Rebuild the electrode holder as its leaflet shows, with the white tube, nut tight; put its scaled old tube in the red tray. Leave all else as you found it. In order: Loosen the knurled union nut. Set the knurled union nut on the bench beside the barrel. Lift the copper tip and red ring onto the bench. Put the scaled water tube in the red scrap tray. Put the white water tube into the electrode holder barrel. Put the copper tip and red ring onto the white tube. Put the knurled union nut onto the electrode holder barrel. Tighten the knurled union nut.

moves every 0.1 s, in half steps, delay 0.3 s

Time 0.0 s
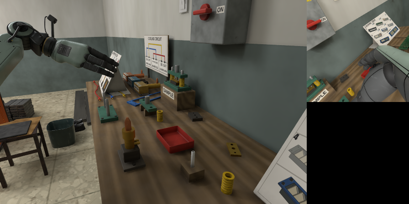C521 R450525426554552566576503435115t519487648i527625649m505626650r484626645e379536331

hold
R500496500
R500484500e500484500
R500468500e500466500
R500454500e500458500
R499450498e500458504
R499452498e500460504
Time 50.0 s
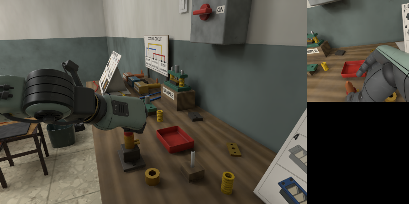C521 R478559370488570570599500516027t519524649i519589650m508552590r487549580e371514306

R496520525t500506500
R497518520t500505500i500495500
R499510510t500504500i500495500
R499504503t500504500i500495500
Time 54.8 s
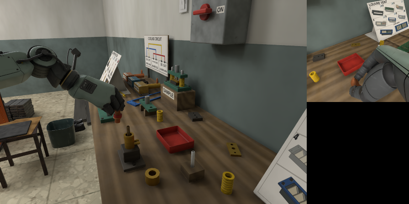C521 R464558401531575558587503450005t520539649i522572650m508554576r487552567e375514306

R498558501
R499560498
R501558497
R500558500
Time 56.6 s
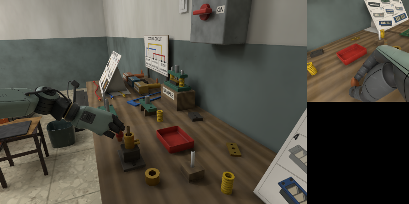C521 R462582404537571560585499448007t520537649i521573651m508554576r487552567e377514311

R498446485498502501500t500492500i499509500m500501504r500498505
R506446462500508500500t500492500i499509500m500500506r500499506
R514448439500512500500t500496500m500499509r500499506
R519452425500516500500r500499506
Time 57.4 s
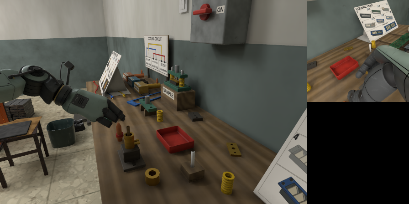C521 R465563389542571556580500440021t520529649i520584650m508553586r487550576e370514298

R525522458499512498500
R521534484
R513532499
R506520503500502500500
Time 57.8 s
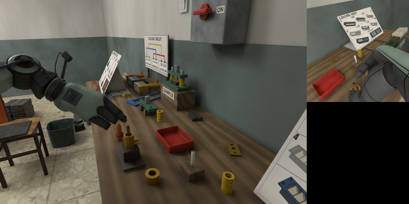C521 R470558373549571551572500430021t520529649i520584650m508553589r487548580e366513295

hold
hold
hold
R506510506t500502500i500497500
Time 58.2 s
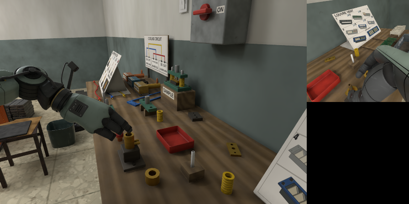C521 R473564372550571550570500429020t520529649i520584650m508552589r487548580e367514297

R511522512t500505500i501494500
R513522515t500505500
R511518512t499505500i500494500
R506510506t499505500i500494500
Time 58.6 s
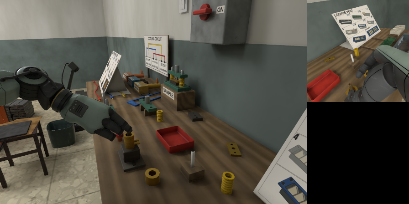C521 R474565373550571550570500429019t520530649i520583650m508552589r487548580e369514298

Ri500494500
Rt500505500i501494500
Rt500505500i501494500
Rt500505500i501494500
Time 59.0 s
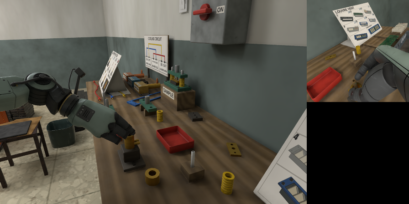C521 R476569375550571550570500429009t519536649i521575650m508553589r487548580e370514301

Rt500505500i500494500
Rt500505500i500494500
Rt500503499i500496499
Rt500506498i501493497m500500497r500501497
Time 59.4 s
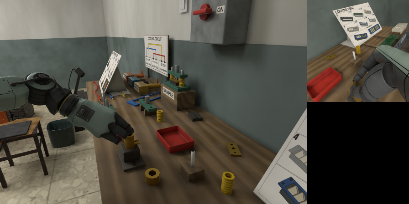C521 R476569375550571550570500429000t519541649i522569651m508553589r487548580e370514300

Ri502493496m500500496r500500496
Rt501509497i501497498
Rm500500496r500500497
Rt501507498i500495498m500500496r500500497
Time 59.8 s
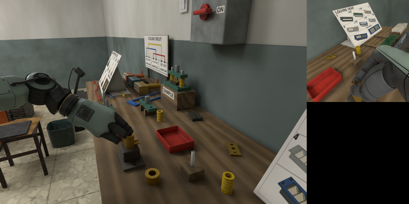C521 R476568375550571549570500429000t519541649i522564651m508553588r487549578e370514300

hold
R502496499t501504499i501492497m500500496r500500497
R502484499
R500468500m500500497r500501497
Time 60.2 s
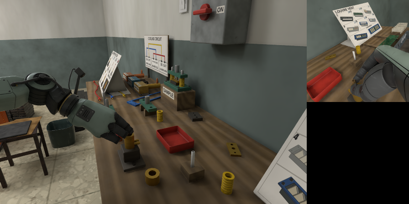C521 R475569375550571550570500429000t519543648i522568651m508553583r487549574e370514300

R498456501
R500450500
R503440501t500506498i501495498m500501499r500502499
R504434502497496499500
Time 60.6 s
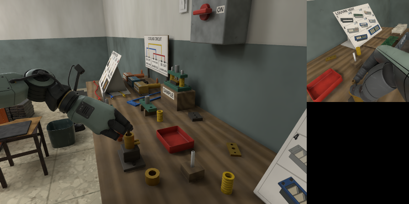C521 R476564375550571550570500429000t520542649i522566650m508553579r487549571e370514300

R512452509488488500500
R522478515480478497500
R528496516477474497500
R528504516476474498500
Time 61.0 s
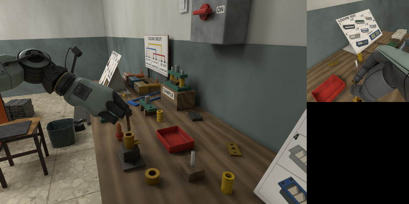C521 R476551375549572549572498431000t520542648i522567650m508554578r487551569e370514300

R528506516476474498500
R526506517478474498500
R526506517478476498500
R526504517476474498500
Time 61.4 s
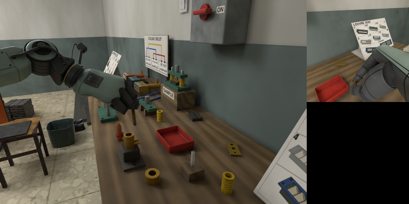C521 R482550379541580544584486447000t520543648i522567650m508554578r487551569e373514304

R526506517476474498500
R526506517478474498500
R524506518478474498500
R524506518476474498500
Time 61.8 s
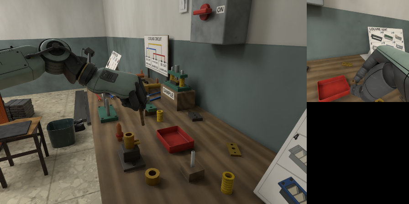C521 R487552382534587536592478469000t520543648i522567650m508554578r487551569e377514309

R524508518476474498500
R526506517477474497500
R526506517478474498500
R525506520477474499500
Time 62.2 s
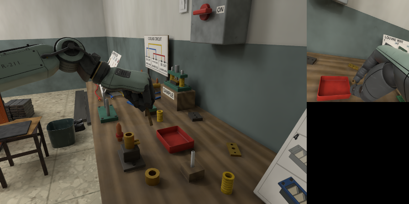C521 R493554386528592526596473492000t520543648i522567650m508554578r487551569e383514313

R524506518476476498500
R524508518477476497500
R524508518478474498500
R524506518477474499500
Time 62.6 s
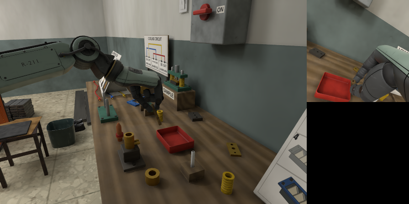C521 R498556390525596514595473516000t520543648i522567650m508554578r487551569e390512319

R524506518477474499500
R524508518478474498500
R524508518478474498500
R523508519477474499500
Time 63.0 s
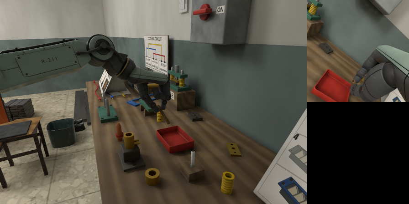C521 R504558393525597502589477539000t520543648i522567650m508554578r487551569e398510324

R523510519476474498500
R524514518477474497500t499506498
R524520518478474498500
R522528518478476498500
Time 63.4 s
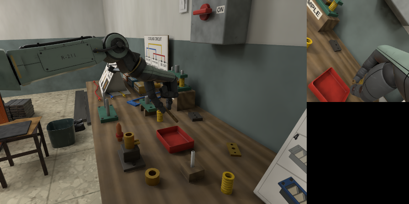C521 R509560397526596489579485560000t520543648i522567650m508554578r487551569e406507330

R518544515481478499500
R514556513486482499500
R508552507493490499500
R501538502
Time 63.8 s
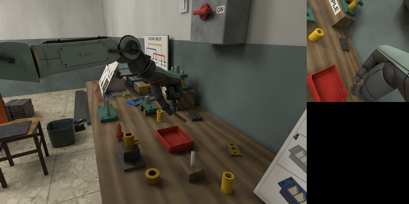C521 R515565401531593478565496576000t519543648i522567650m508554578r487551569e414502336

R499520498
hold
hold
R500500500
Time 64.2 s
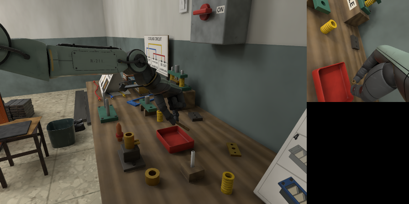C521 R516575402532591475560501580000t519543648i522567650m508554578r487551569e417500338

R500504500
R502516499
R503530498
R505542497
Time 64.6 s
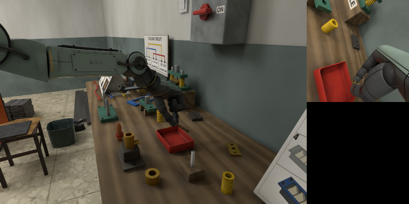C521 R516576402532591475560500580000t519543648i522567650m508554578r487551569e417500338

R504546500
R503540501
R499528503
R497520502
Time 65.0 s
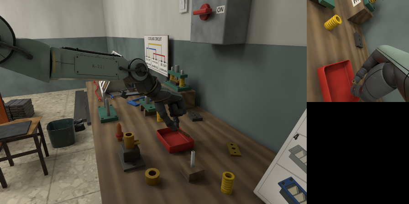C521 R517583401532591475561500580000t519543648i522567650m508554578r487551569e421497341

R495518503
R496518500
R498516501
hold
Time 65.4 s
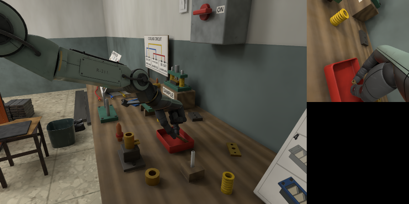C521 R517589402532591475561500580000t519543648i522567650m508554578r487551569e424494343

hold
hold
Rt501504499i500495499
Rt500501500i500498500
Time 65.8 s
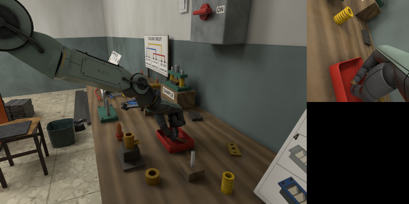C521 R517592402532591475560500580000t519543648i522567650m508554578r487551569e425493345

Rt500499500i501500500
R500498500i500501500
R500482500t500499500
R500462500i499502500
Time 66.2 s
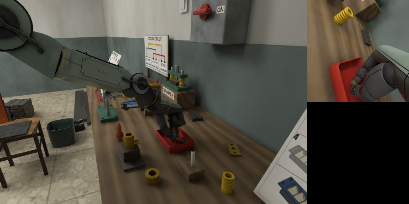C521 R516592402532591476560500580000t519542648i522567650m508554578r487551569e425493345

R499444498t500497500i499504500
R499434498t501493500i499508500m500500502r500499503
R500430500t501490500i499511500r500498506
R502430499t501490500i499512500m500497506r500498508
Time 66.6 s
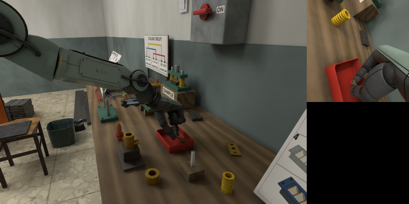C521 R516586402532591476560500580001t518541648i522569650m508554578r487551569e420497341

R503430489501502502500i499508500m500499505
R506434474502504503500t500497500m500500503r500499504
R514452444506510510500m500500503
R521474415512514516500m500500503
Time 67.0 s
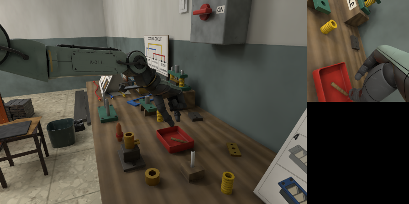C521 R516571402532592476560499580017t519530648i520581650m508552582r487549576e415501337

R524490397514516517500r500500501
R526498391514516517500m500500503
R524500392514516517500
R522502398516518516500m499500503
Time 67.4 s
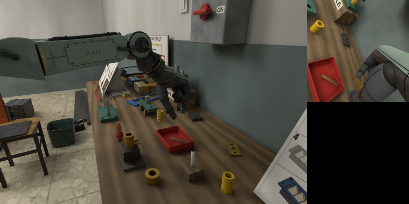C521 R519562388523595480566499575020t519528648i520584650m508552586r487548579e415504328

R519518409516516516500
R517534424516512516500
R513540454514506513500
R508536482509504508500
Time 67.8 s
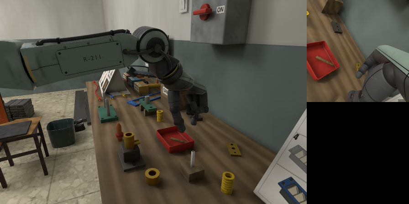C521 R523563365509599491575499566020t519528648i520584650m508552589r487548580e417504319

R501522497
R497506499500500500500
hold
hold
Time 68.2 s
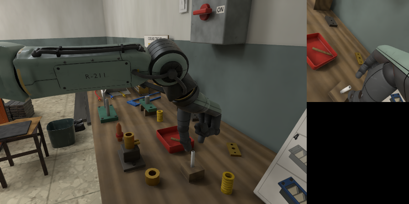C521 R525571357500600500578500562020t519528648i520584650m508552590r487548580e421503316

R500512500t500501500i500497500
R500522500t500504500i500494500
R500526500t500504500
R500526500t500504500i500494500
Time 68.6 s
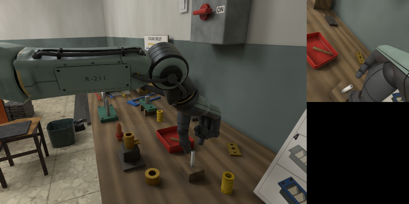C521 R525571357500600500578500562020t519528648i520584650m508552590r487548580e421503316

R500522500t500504500i501494500
R500518500i501494500
R500512500t500503500i501494500
R500504500t500504500i501494500
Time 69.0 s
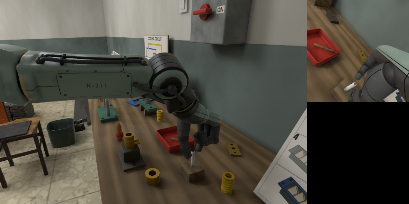C521 R525577357500600500578500562013t519533648i520577650m508552590r487548580e422502316

Ri501494500
Rt500504500i501494500
Rt500504500i500494500
Rt500504500i500495499
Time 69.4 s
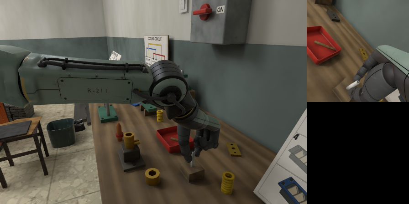C521 R525579357500600500578500562005t520537648i522570651m507552590r487548580e422502316

Rt500501500i500497499
Rt500505499i501494498m500500498r500500498
Rt500506498i501493497m501500496r500500496
Rt501508498i502491498
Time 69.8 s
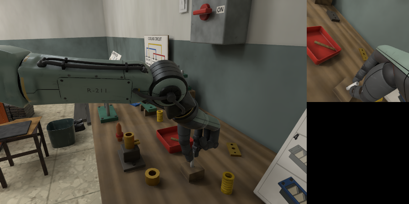C521 R525579357500600500578500562000t519539649i522565651m507552590r487548580e422502316

Ri501492498m500500496r500500496
Rm500500496r500500497
R500498500m500500496r500500497
R500484500m500500496r500501497
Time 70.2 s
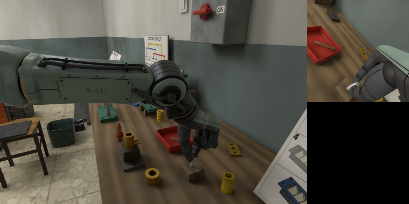C521 R525579357500600500578500562000t519540649i522565651m508552586r487548576e422502316

R499468498
R499454498i501495498m500500497r500501497
R494450501
R478448510500496500500m500501498r500501498
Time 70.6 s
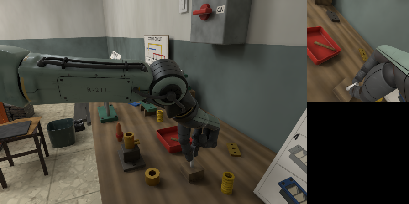C521 R525576357500600500578500562000t519539649i522563650m508552581r487549572e421503316

R460448518501490502500
R435454528499486503500
R412466536498482501500
R404474541500480500500
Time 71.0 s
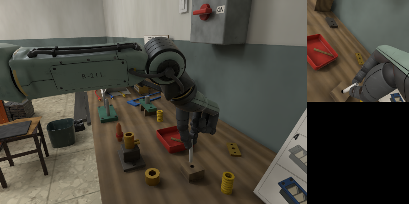C521 R522565358501600500577499564000t519538649i523562650m508553578r487550569e416505316

R404474541501480502500
R405472540501480502500
R405474540499478503500
R409478538499478503500
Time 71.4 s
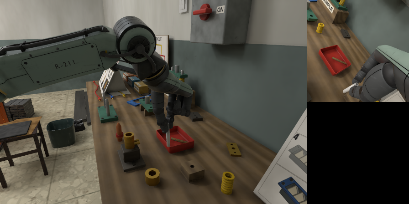C521 R503557366501600500568499573000t519538649i523562650m508553578r487550569e402510315

R417484536502478503500
R445506524502484503500
R476524511
R493522504
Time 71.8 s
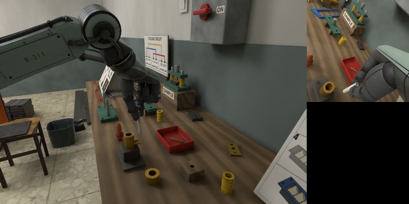C521 R483552374501600499556500583000t519538649i523562650m508553578r487550569e391513313

R500508500500498500500
R500502500500498500500
hold
hold
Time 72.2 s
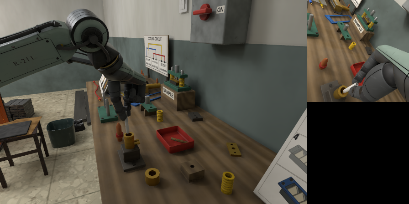C521 R477555376500600500551500586000t519538649i523562650m508553578r487550569e389513313

hold
R505506504498500504500
R509514508497500506500i500497499
R508522507
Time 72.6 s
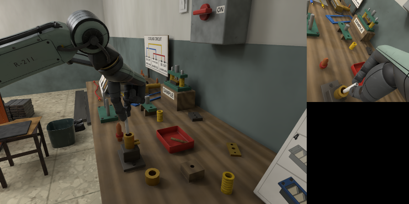C521 R477555376500600500551500586000t519538649i523562650m508553578r487550569e389513313

R504528502499500503500
R500534500
R499534498
R497532499
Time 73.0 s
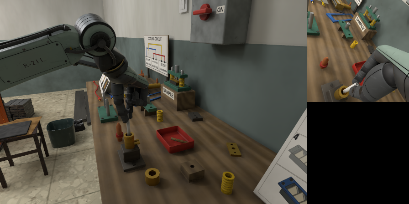C521 R479559378497600498550503586000t519538649i522562650m508553578r487550569e392513314

R500528500
R500516500
hold
hold
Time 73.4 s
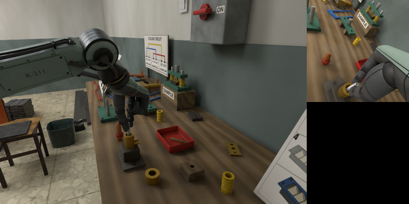C521 R478566378496600498551504586000t519538649i522562650m508553578r487550569e392513314

hold
Rt501507498i500497499
Rt500502500i500499500
Rt500499500i500501500
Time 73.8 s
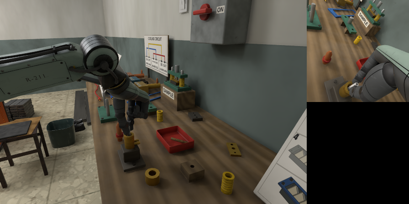C521 R478568377496600498551503586000t519538649i522562650m508553578r487550569e391513314

R500498500
R500486500i500501500
R500470500t500500499i499503501
R499456503t501499499i499506501
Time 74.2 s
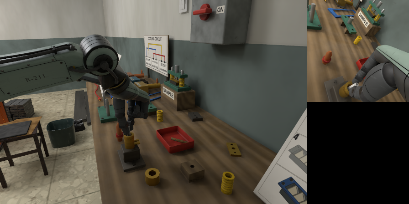C521 R478568378496600498551503586002t519536649i522562650m508553578r487550569e391513314

R494450510499496498500t501495499i498513501m500499503r500499503
R483464530500484500500t501493499i498516499m500499507r500499506
R473486550500476500500t500491500i498518500m500499508r500499507
R467508563502470499500t500491500i499513499m500500506r500499507
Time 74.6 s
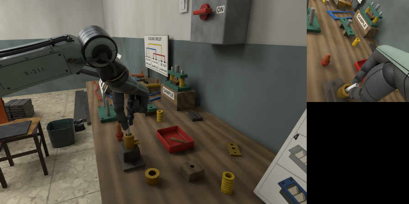C521 R478560378497600498550503586004t519535649i522563651m508553578r487550569e392513314

R465522568502468499500t500490501i499510500
R464528566502468499500i499507499m500500503
R463528565504468500500t500496500r500500501
R468534557504470500500t500500499r500500501
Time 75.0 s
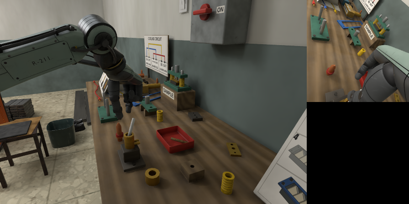C521 R472558389498600498533502594024t520524648i520583650m508552587r487549578e395512318

R476542546503474498500t500502500
R485540529502482499500t500503500
R494532510502490499500t500503500
R498518501t500503500
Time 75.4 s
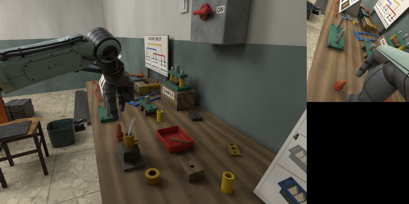C521 R465566403499600499510501600031t520520648i519588650m508552589r487548579e398510323

hold
hold
hold
R507494496497504502500t500501500i500499500
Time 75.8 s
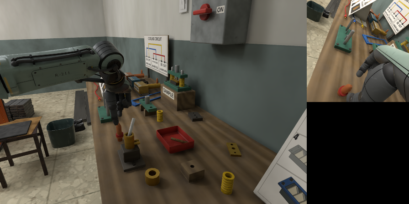C521 R463571406500600500503500600028t520523649i519589650m508552589r487548580e399510324

R515486489493508504500t499504500i500496500
R527476482487512505500
R536468478481516506500t500501500i500499500
R541464475479518507500t500504499i500496499m500500499r500500498
